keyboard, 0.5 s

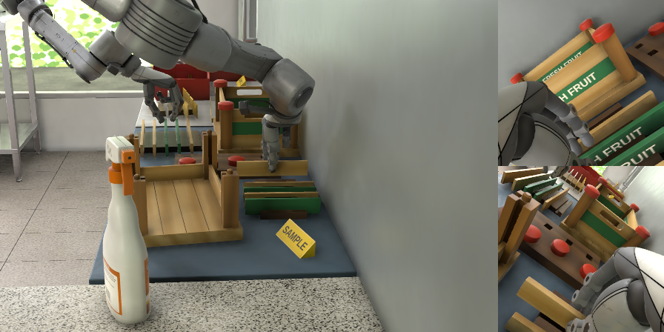R 54 462 1348, 0 100 7, -7 -7 99, 2, tips 17 41 134, 25 60 135, 7 59 135, -11 46 61. L -215 459 1716, 17 99 2, -98 17 -13, 13, tips 16 -36 135, 26 -65 135, 7 -65 135, -11 -44 71. Base. Camera 1336, 0 33 94, 100 -1 0

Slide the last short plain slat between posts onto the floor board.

R> a60 r40 s82 q3 x2
